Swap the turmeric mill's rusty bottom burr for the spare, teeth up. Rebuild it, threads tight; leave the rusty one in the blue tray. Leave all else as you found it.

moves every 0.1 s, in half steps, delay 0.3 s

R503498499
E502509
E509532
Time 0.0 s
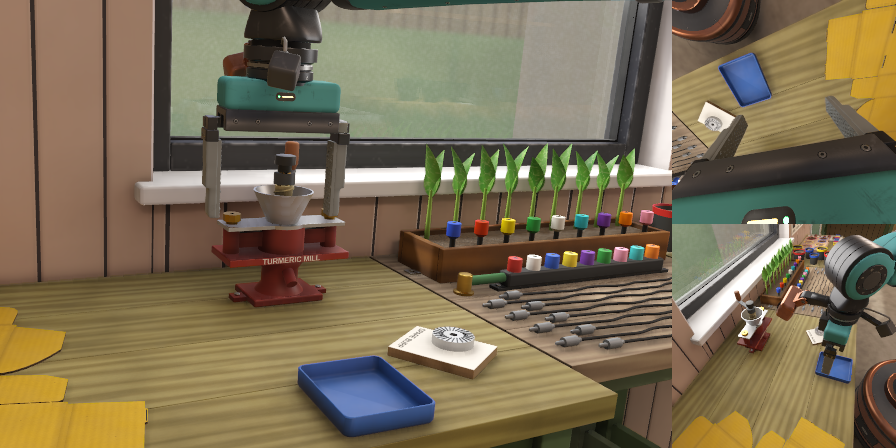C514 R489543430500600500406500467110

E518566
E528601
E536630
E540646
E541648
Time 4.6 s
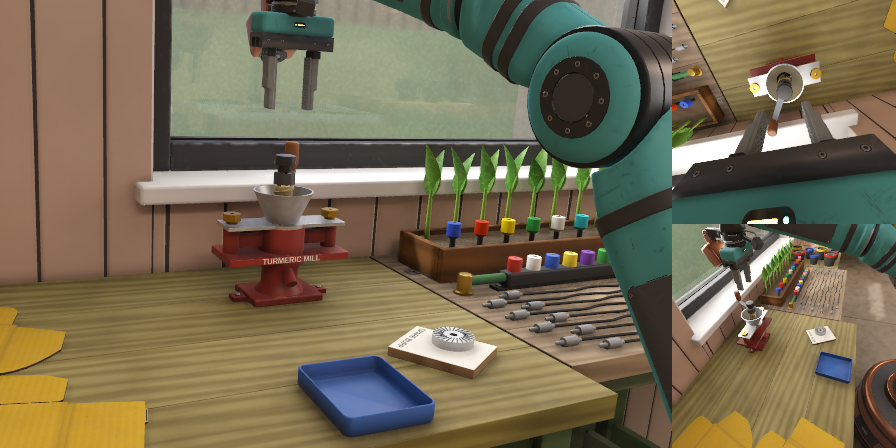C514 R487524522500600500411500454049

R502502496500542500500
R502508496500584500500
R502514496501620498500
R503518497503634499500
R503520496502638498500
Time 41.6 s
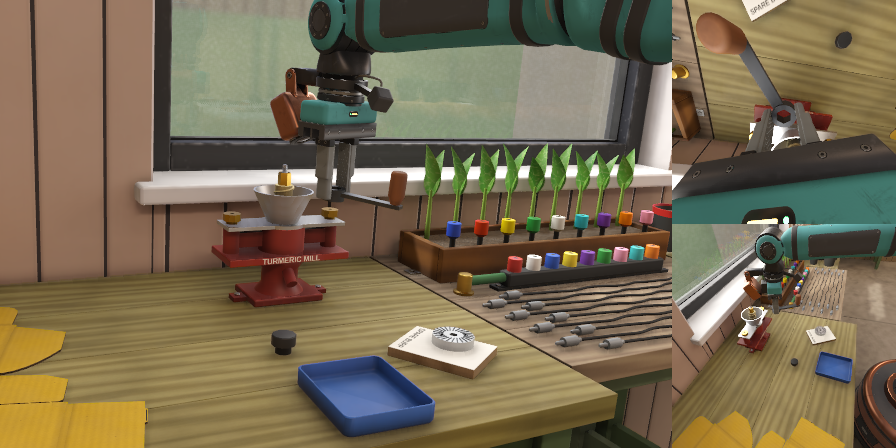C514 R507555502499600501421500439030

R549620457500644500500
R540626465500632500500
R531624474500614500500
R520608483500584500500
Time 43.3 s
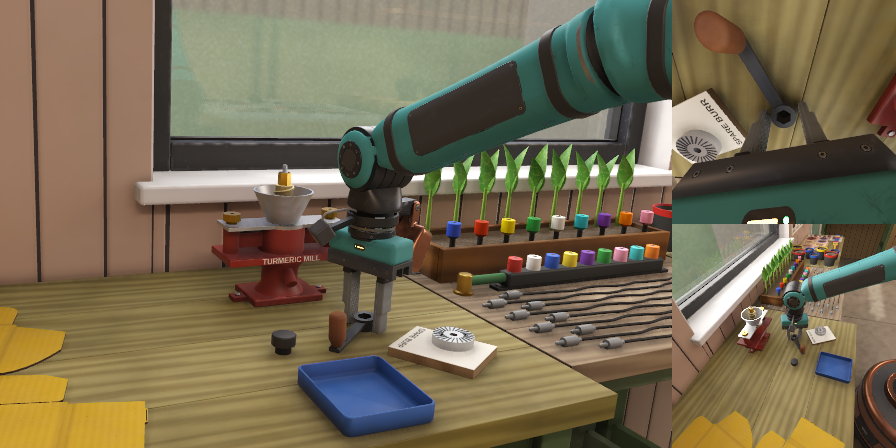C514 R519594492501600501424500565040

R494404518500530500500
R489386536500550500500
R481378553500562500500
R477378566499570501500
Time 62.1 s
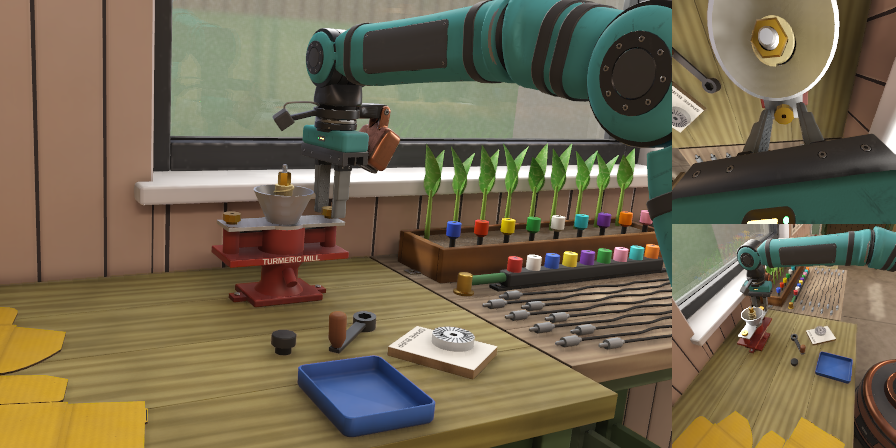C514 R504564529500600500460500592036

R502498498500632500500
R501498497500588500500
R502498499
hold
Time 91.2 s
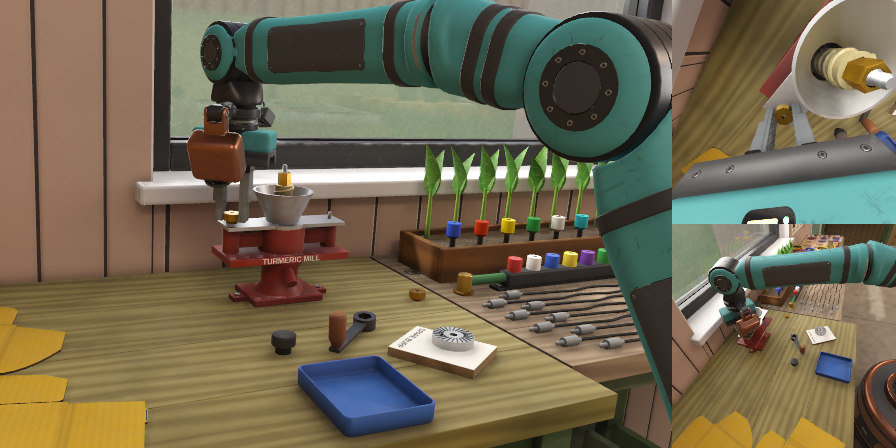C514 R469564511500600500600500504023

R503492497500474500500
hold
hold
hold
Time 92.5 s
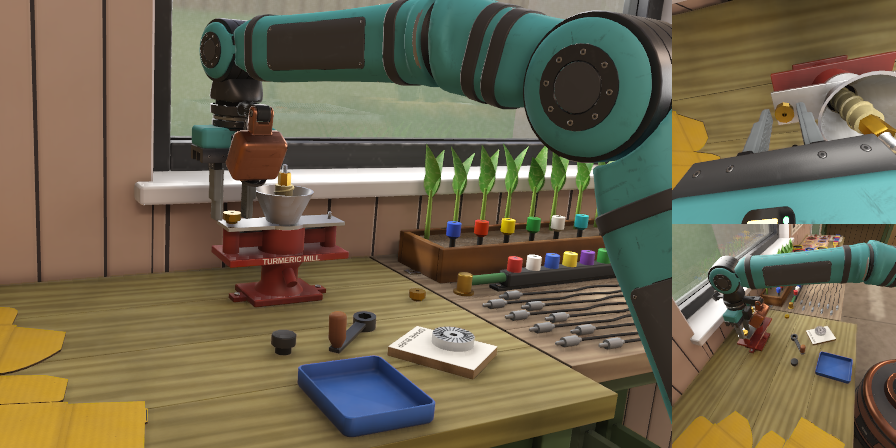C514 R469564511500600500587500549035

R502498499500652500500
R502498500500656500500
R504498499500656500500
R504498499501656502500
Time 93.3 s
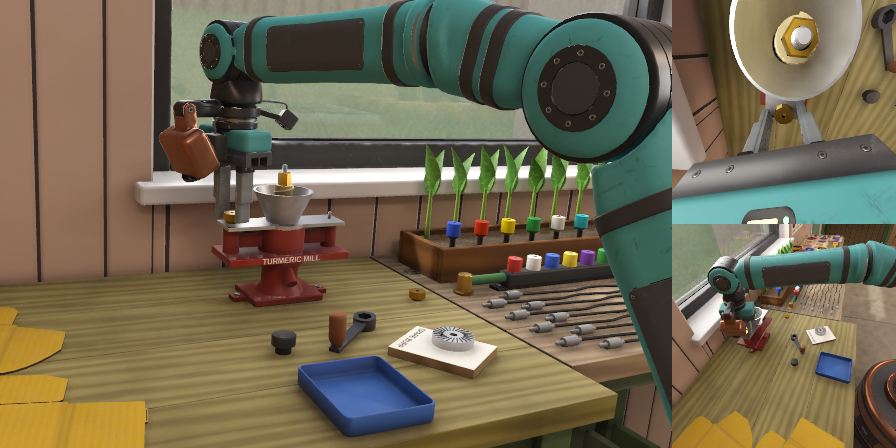C514 R469564511500600500556500417035

R502498500500656500500
R502498498500656500500
R501496498500656500500
R502498499500656500500
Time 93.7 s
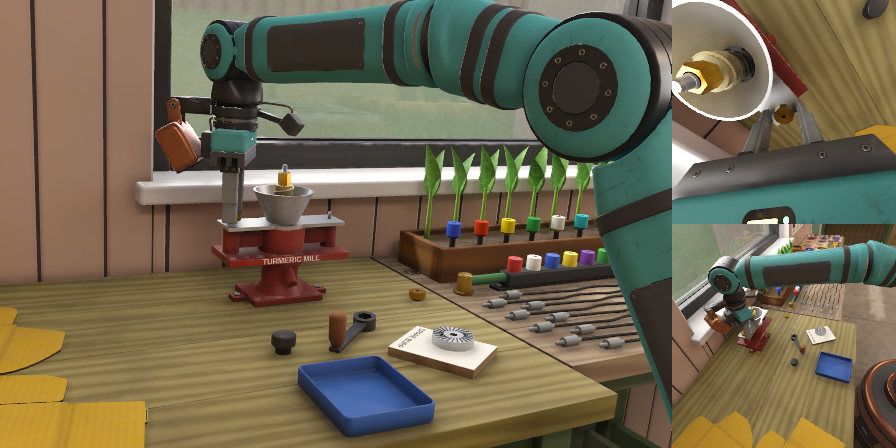C514 R469564511500600500476500403035

R502498499500656500500
R503498500501656498500
R503498499501632498500
R502496499500586500500
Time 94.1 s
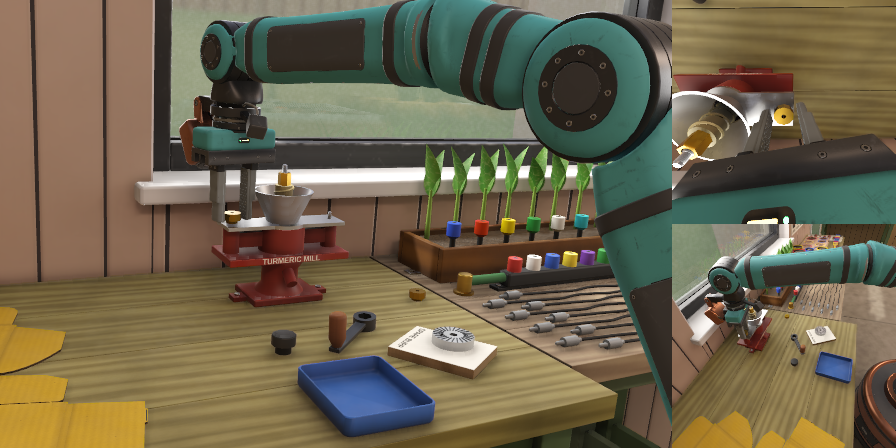C514 R469564511500600499412500453035

R502496498500542500500
hold
hold
hold
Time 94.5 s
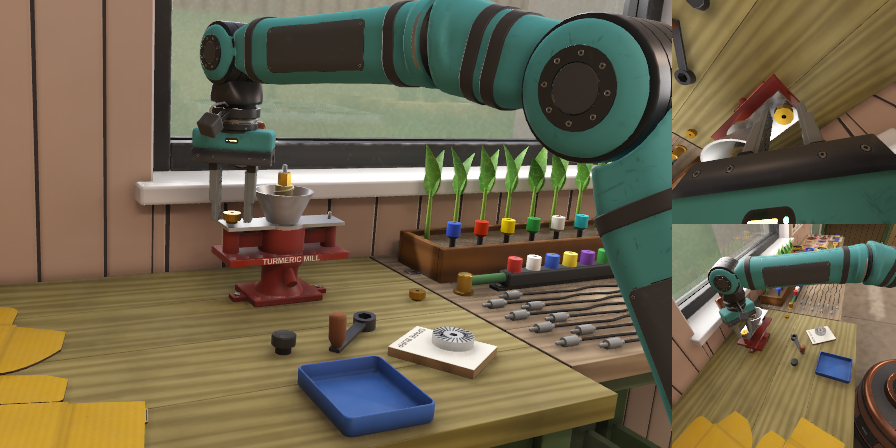C514 R469564511500600500400500509035

R502498498500500500465
hold
hold
hold
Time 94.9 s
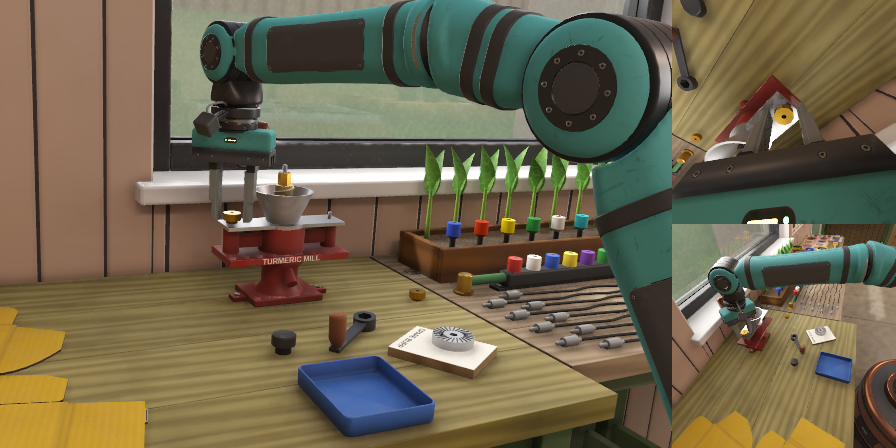C514 R469564511500600500401500510025

R502498500500492500500
R502496500500454500500
R502496500500408500500
R502496498500370500500
R502496498500352502500
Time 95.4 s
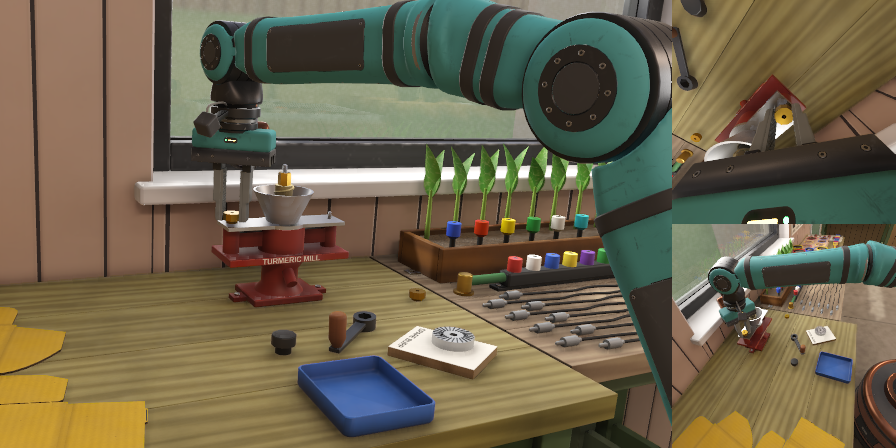C514 R469564511500600500400500506023

R502496499499346502500
R503496499499344502500
R503496500499344502500
R502494499498344501500
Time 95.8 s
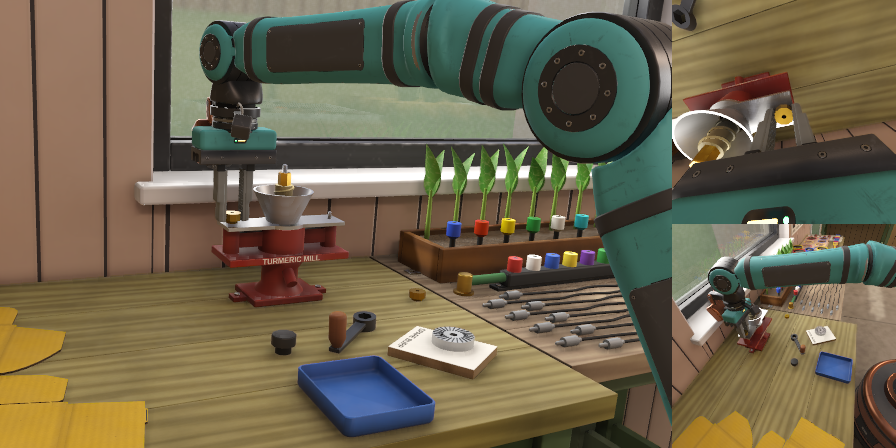C514 R469564511501600500421500438023

R502494499500344500500
R501494498500344500500
R502494498500344502500
R502494498500344502500
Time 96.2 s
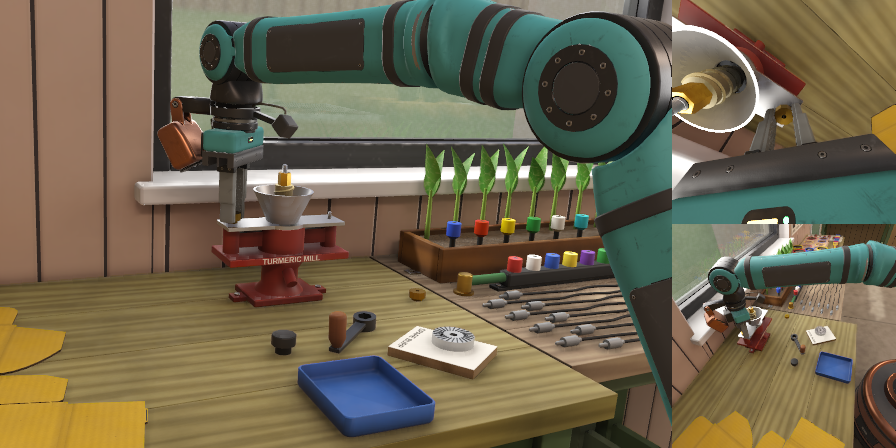C514 R469564511501600500493500400023

R503494499499344502500
R501494498500344500500
R501492499500344500500
R503492498500344500500
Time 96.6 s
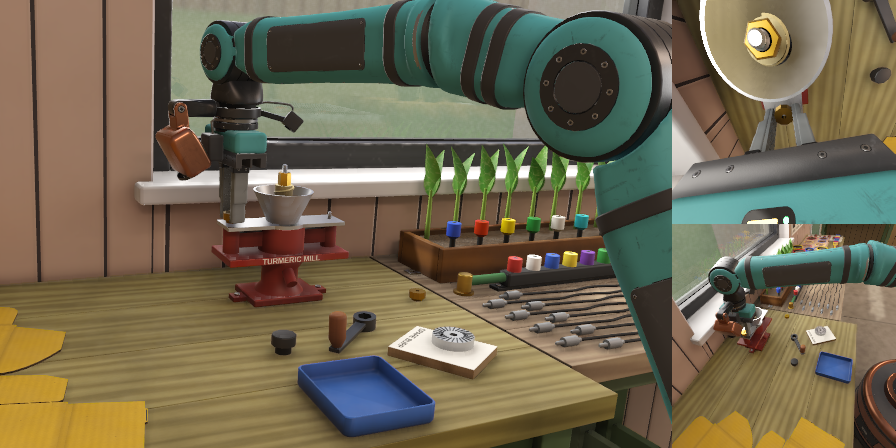C514 R469564511500600501570500428023

R501492497500344500500
R502492498500352500500
R502492498500390500500
R502492499500436500500
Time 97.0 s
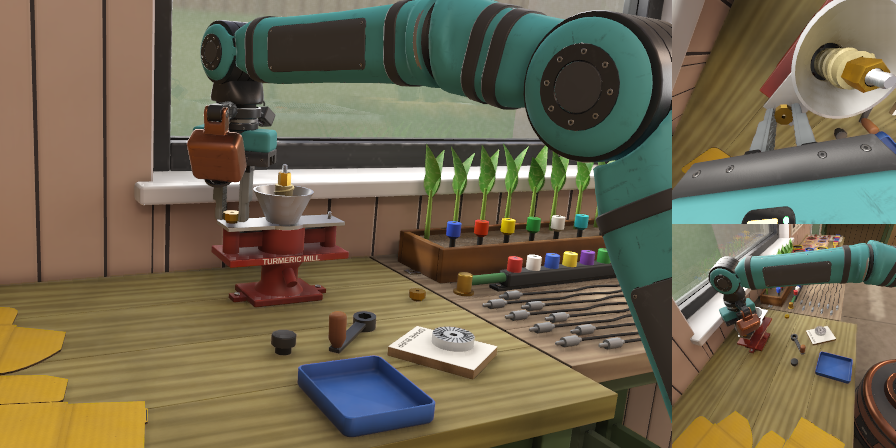C514 R469564511500600500600500504023

hold
hold
hold
hold
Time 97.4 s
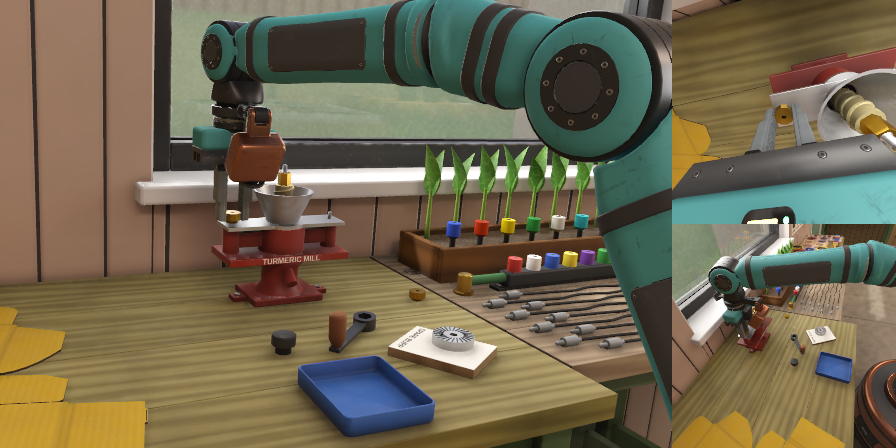C514 R469564511500600500587500549023

R504492498500500500512
hold
hold
hold
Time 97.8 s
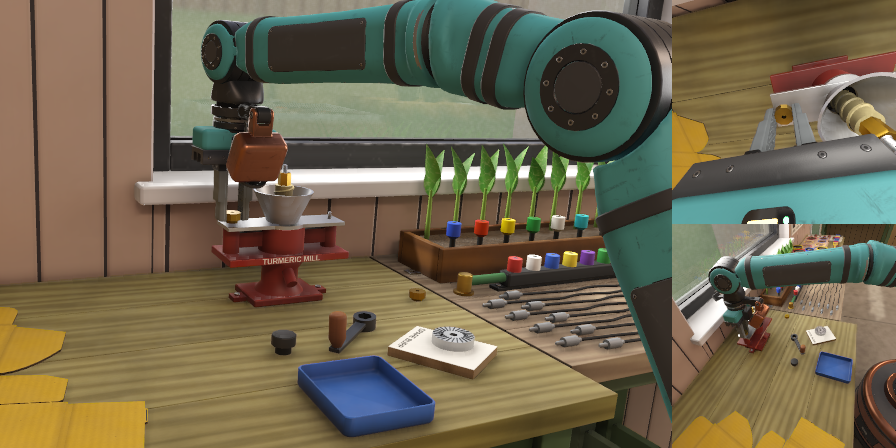C514 R469564511500600500587500550034

R500500500500524500500
R501498498500568500500
R501498498500612500500
R503498499500642500500
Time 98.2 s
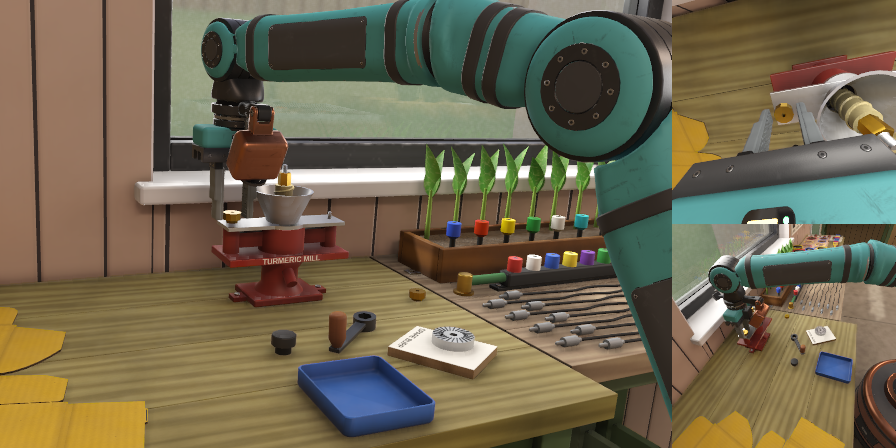C514 R469563511500600500587500548035

R504498499500652500500
R504498498500656500500
R504498499500656500500
R502498499500656500500
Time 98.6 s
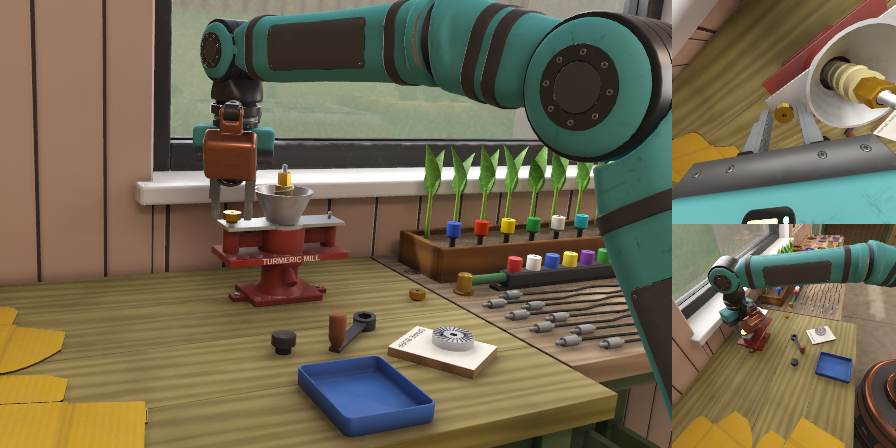C514 R469564511500600500599500486035

R502498499500656500500
R501498499500656500500
R502496497500656500500
R503496499500656500500
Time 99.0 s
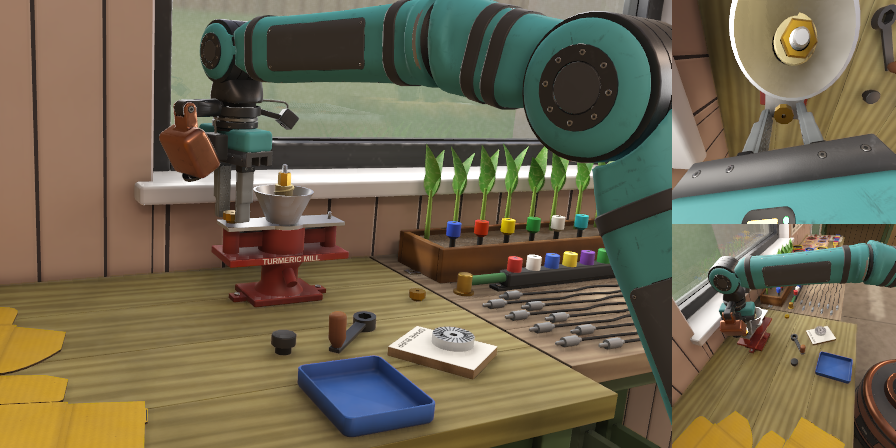C514 R469564511501600500556500417035

R502498498502656500500
R502498500502656500500
R503498497502656500500
R504498498501656502500
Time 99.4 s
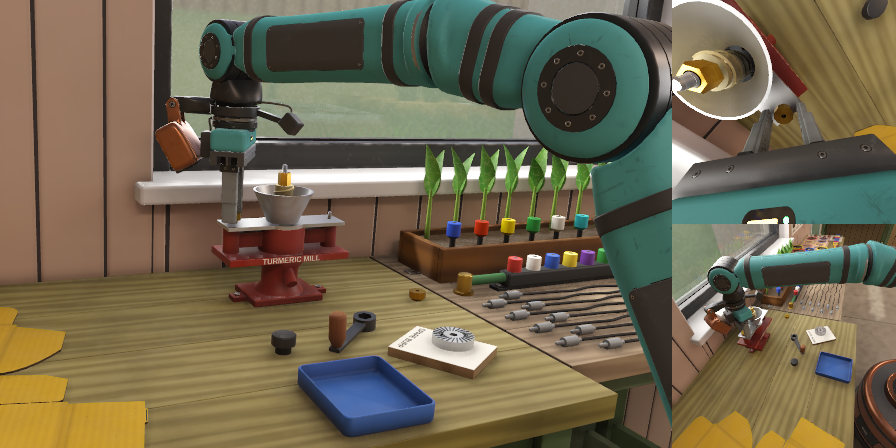C514 R469564511501600500476500403035

R503498498501656502500
R503498500502656501500
R501496498500632500500
R502496499500586500500
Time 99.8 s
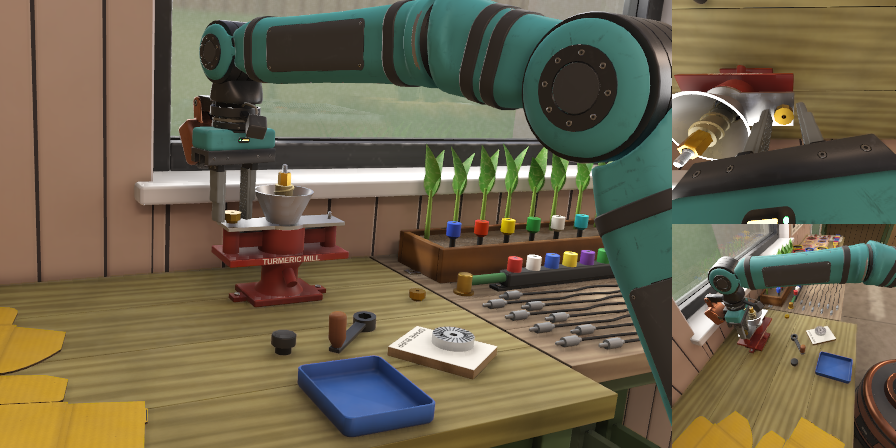C514 R469564511500600500412500453035

R502496498500542500500
R502496500500514500500
hold
hold
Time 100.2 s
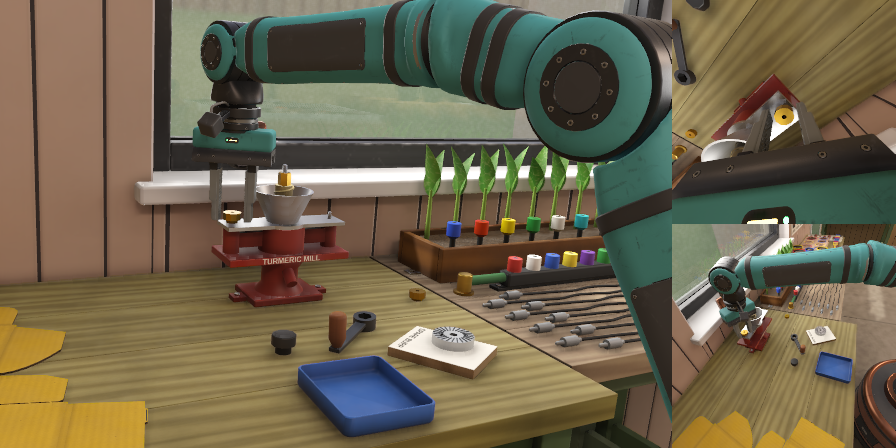C514 R469564511500600500400500509035

R502498498500500500465
hold
hold
hold
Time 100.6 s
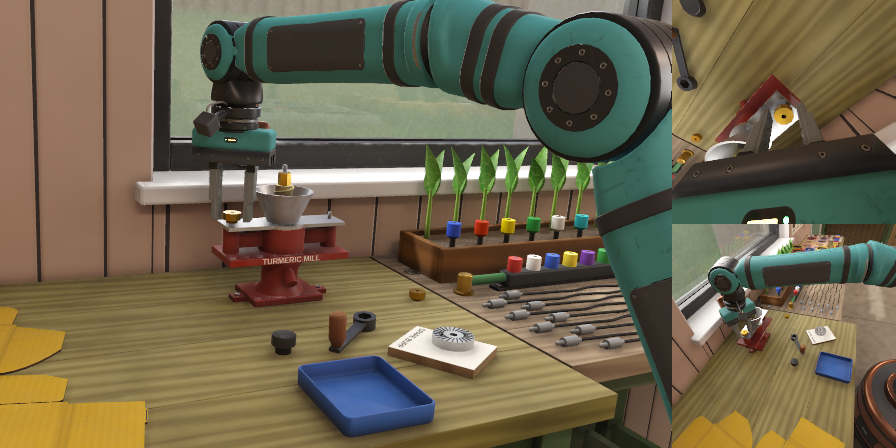C514 R469564511500600500401500510025

R502498498500492500500
R502496498500454500500
R502496498500408500500
R502496498500370500500
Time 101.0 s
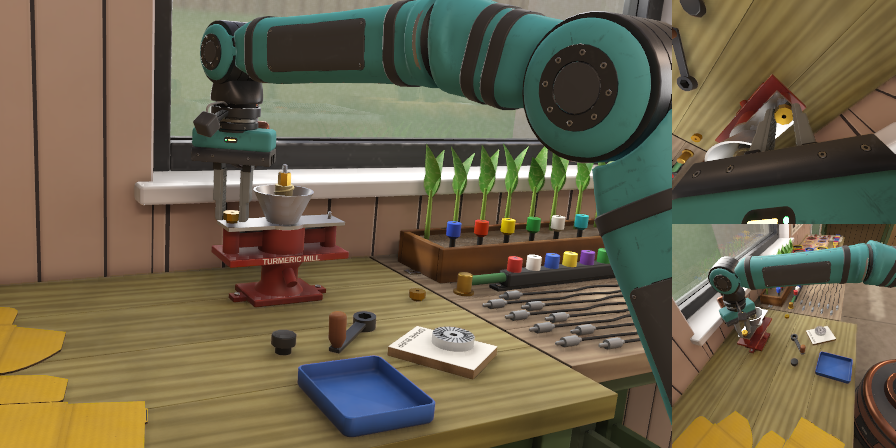C514 R469564511500600500400500510023

R502496498500352500500
R502496499500346500500
R503496499500344500500
R503494500500344500500
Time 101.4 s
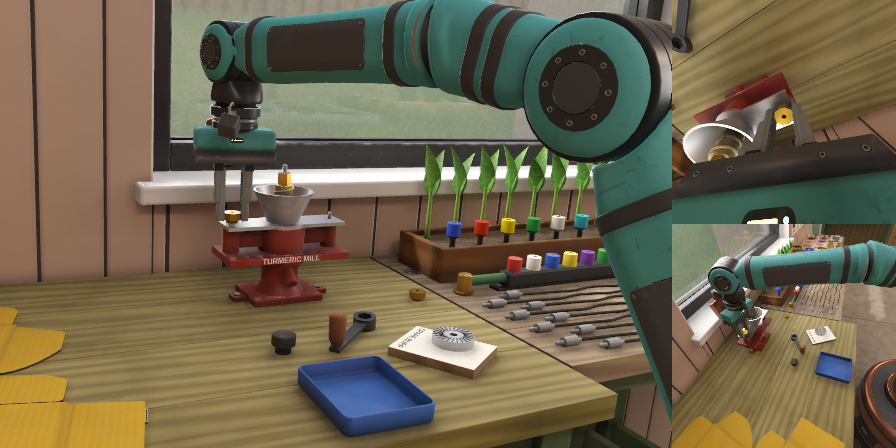C514 R469564511500600500410500456023

R502494499498344501500
R502494499500344500500
R501494498500344500500
R502494498500344500500
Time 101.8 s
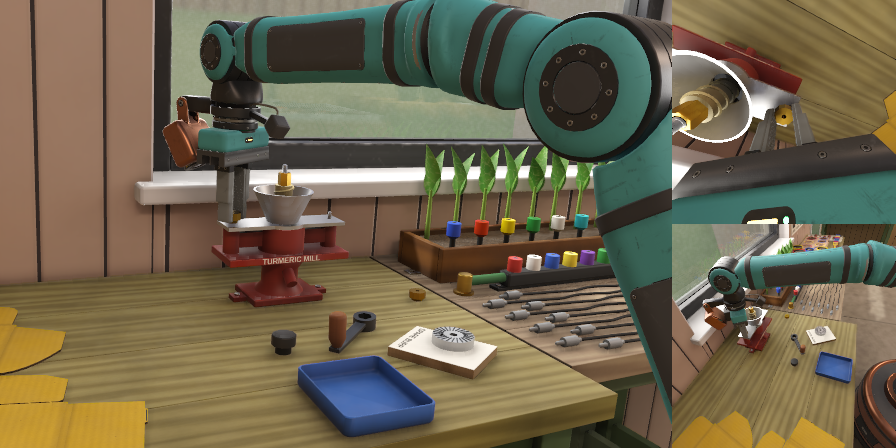C514 R469564511500600500473500404023

R502494498500344500500
R503494499500344500500
R501492498500344500500
R503492497500344500500
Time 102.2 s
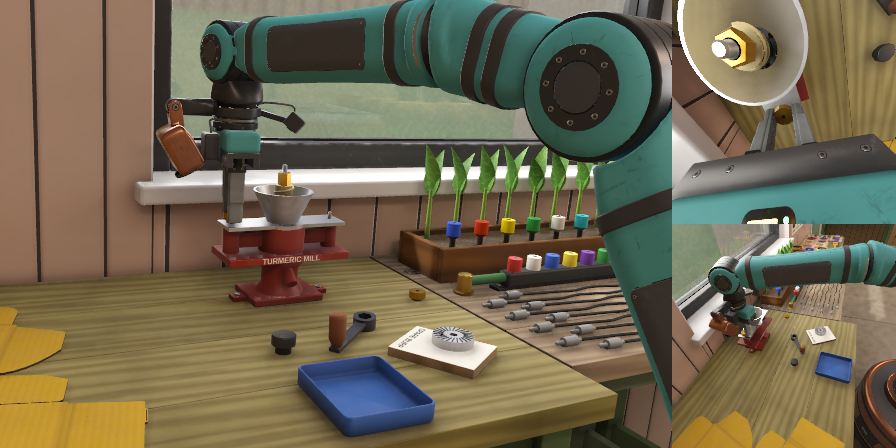C514 R469564511500600500553500415023

R503492498500344500500
R503492497500344500500
R502492498500352500500
R502492498500390500500
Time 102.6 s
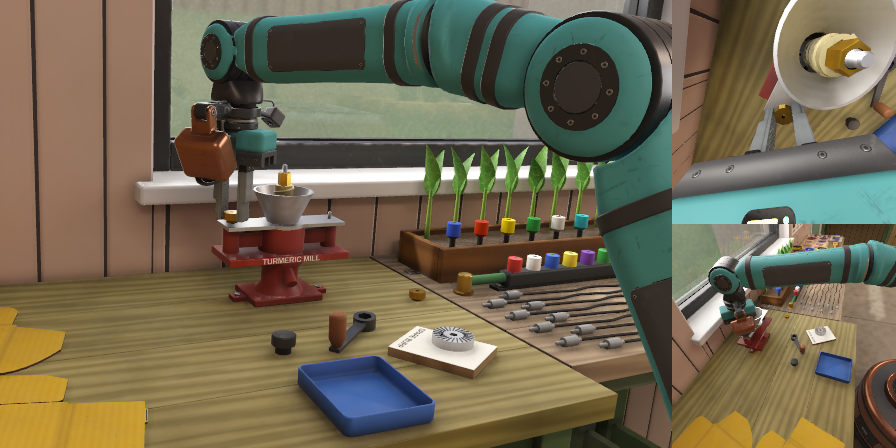C514 R469564511500600500599500483023

R502492499500436500500
hold
hold
hold
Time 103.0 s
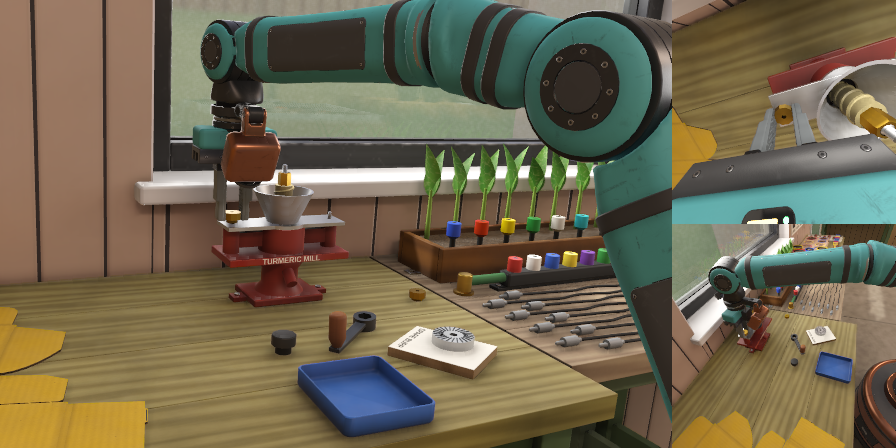C514 R469564511500600500588500547023

hold
R504492498500500500512
hold
hold
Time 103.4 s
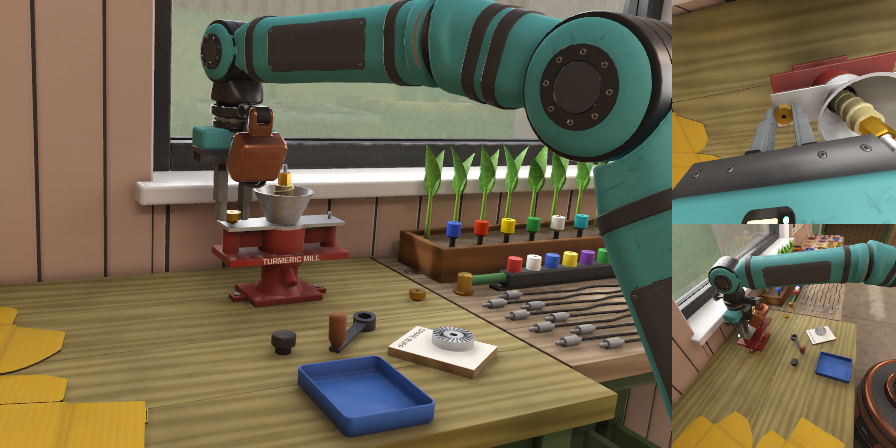C514 R469564511500600500587500550023

hold
R500500500500524500500
R501498498500570500500
R501498498500614500500
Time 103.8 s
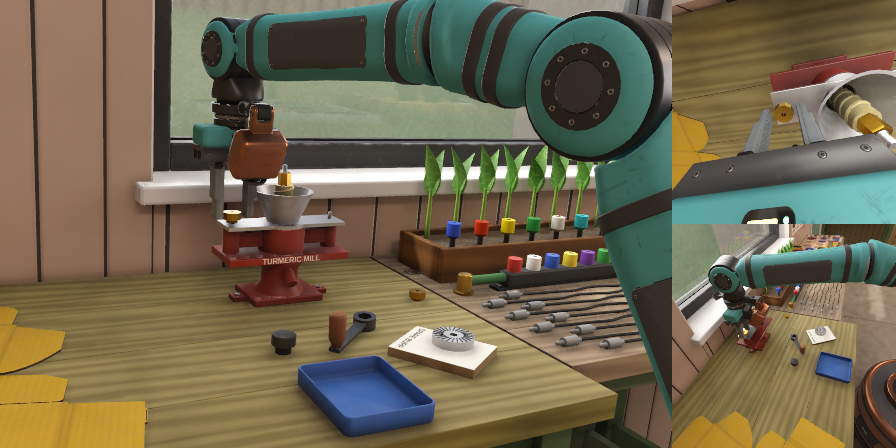C514 R469563511500600500587500550035

R503498499500642500500
R502498499500652500500
R504498500500654500500
R504498499500656500500
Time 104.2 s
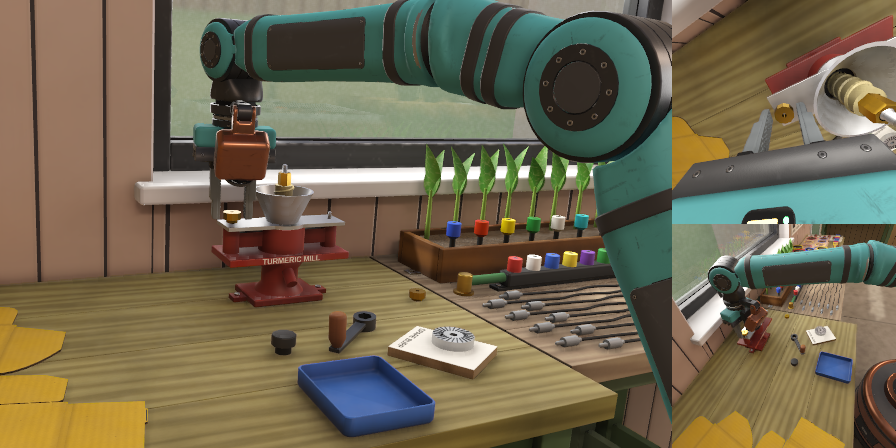C514 R469563511500600500600500506035

R504496499500656500500
R502496499500656500500
R501496499501656501500
R501498498502656501500
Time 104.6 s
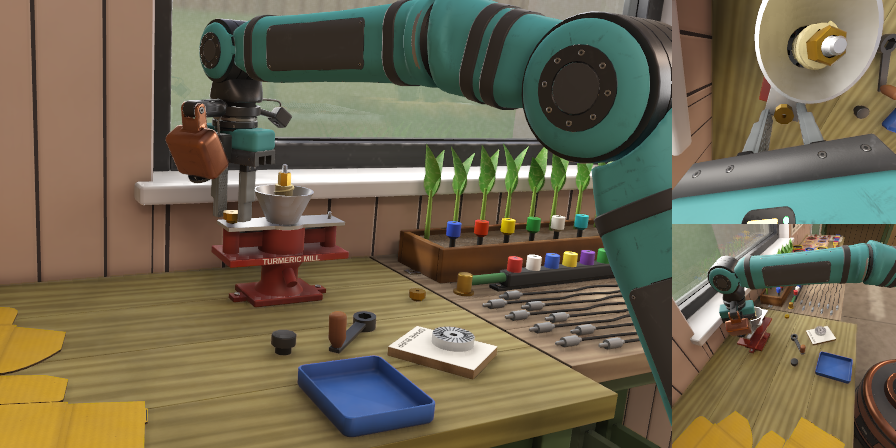C514 R469564511501600500572500430035

R503498499502656501500
R502498498500656500500
R502498498500656500500
R502498500500656500500
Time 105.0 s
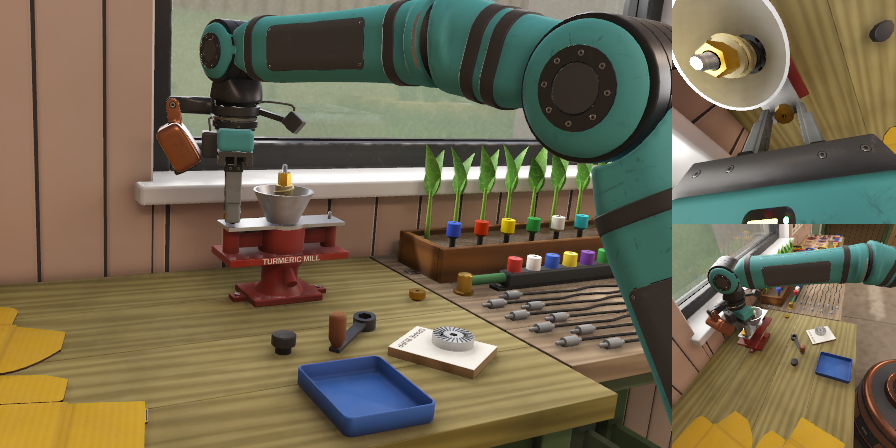C514 R469564511500600500496500400035

R504498498500656500500
R503498498500656500500
R504498498502656501500
R503496499502632501500
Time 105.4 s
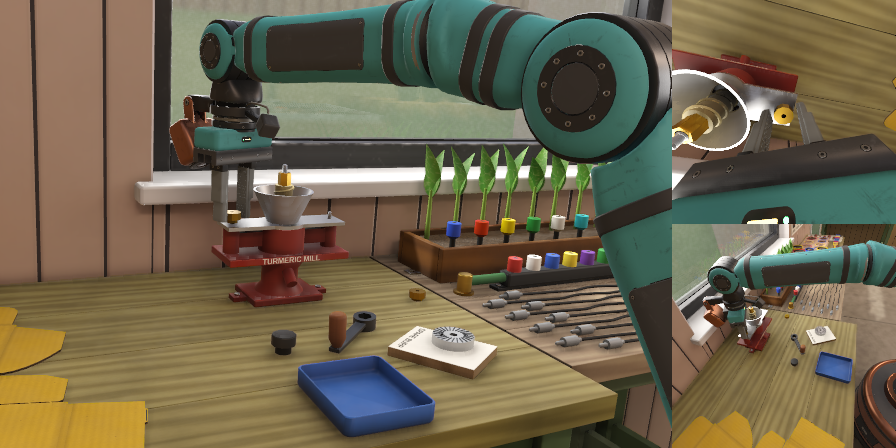C514 R469564511500600500423500436035

R502496499502586501500
R502496500500542500500
hold
hold
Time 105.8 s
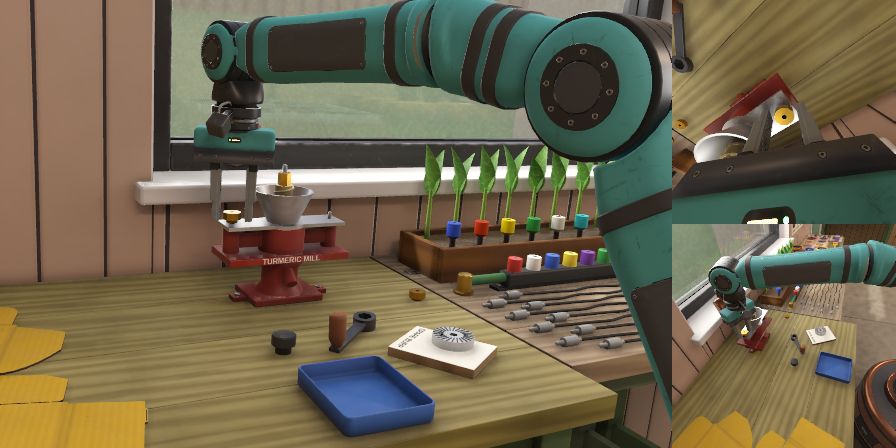C514 R469564511500600500400500504035

hold
R502496498500500500465
hold
hold
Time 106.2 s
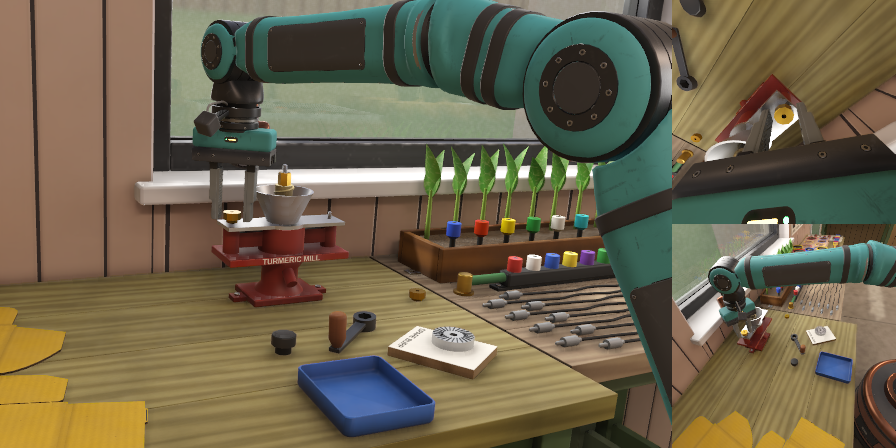C514 R469564511500600500401500510035

hold
R502496498500492500500
R502496498500454500500
R502496498500408500500
R502496498500370500500
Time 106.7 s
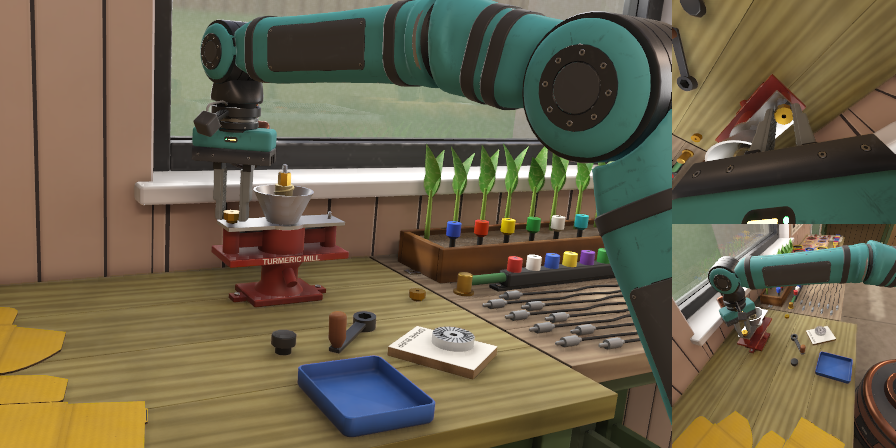C514 R469564511500600500400500510023

R502496498500352500500
R502496499500346500500
R503496499500344500500
R501494498500344500500
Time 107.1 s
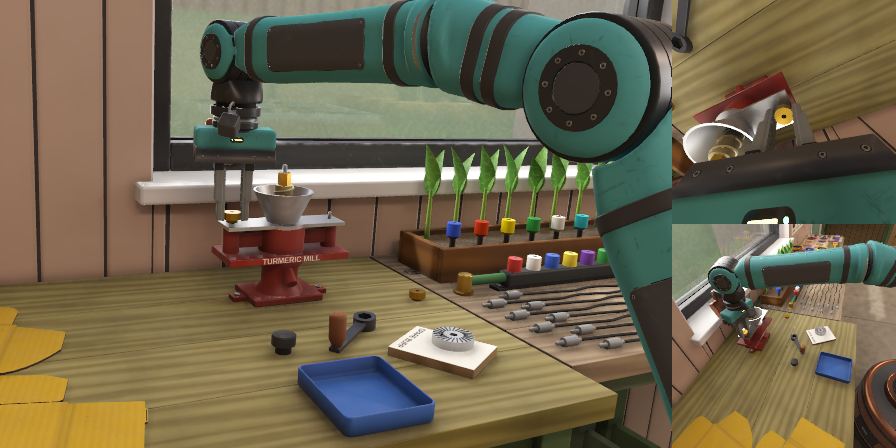C514 R469564511500600500410500456023

R503494497500344500500
R502494499500344500500
R502494499500344500500
R502494498500344500500
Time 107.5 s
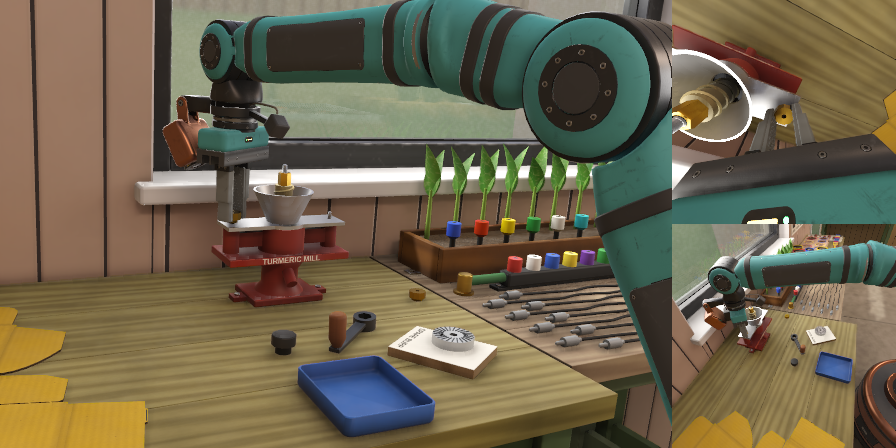C514 R469564511500600500473500404023

R502494498500344502500
R503494499500344500500
R503492499500344500500
R501492499500344500500
